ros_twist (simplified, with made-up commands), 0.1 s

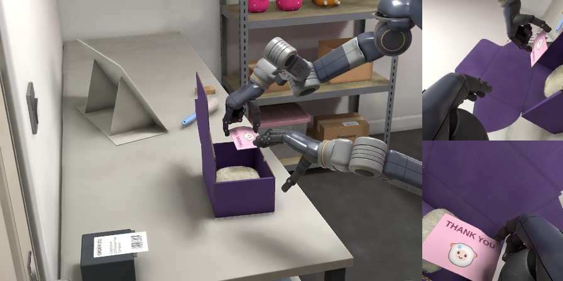R 557 -82 151, 0 0 -100, 100 5 0, 41, tips 15 9 124, 15 86 125, 6 44 72, -10 41 65, -21 39 59. L 531 207 185, 65 -31 -69, -27 76 -59, 96, tips 15 12 123, 21 -106 124, 4 -107 125, -13 -108 121, -28 -104 102. Base. Camera 818 1370 792, -11 -90 -41, -99 13 -3

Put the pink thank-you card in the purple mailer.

right_twist: {linear: {x: 0.094, y: 0.155, z: -0.020}, angular: {x: 0.07, y: -0.01, z: -0.15}}
right_gripper: {position: 0.039}
right_thumb: {thumb_x: 0.000, thumb_y: 0.000, thumb_z: 0.000}
right_index: {index_x: 0.000, index_y: 0.000, index_z: 0.000}
right_middle: {middle_x: 0.000, middle_y: 0.000, middle_z: 0.000}
right_ring: {ring_x: 0.000, ring_y: 0.000, ring_z: 0.000}
right_little: {little_x: 0.000, little_y: 0.000, little_z: 0.000}
left_twist: {linear: {x: 0.002, y: 0.004, z: -0.002}, angular: {x: 0.00, y: 0.00, z: 0.00}}
left_gripper: {position: 0.096}
left_thumb: {thumb_x: 0.000, thumb_y: 0.000, thumb_z: 0.000}
left_index: {index_x: 0.000, index_y: 0.000, index_z: 0.000}
left_middle: {middle_x: 0.000, middle_y: 0.000, middle_z: 0.000}
left_ring: {ring_x: 0.000, ring_y: 0.000, ring_z: 0.000}
left_little: {little_x: 0.000, little_y: 0.000, little_z: 0.000}
cmd_vel: {linear: {x: 0.000, y: 0.000}, angular: {z: 0.00}}
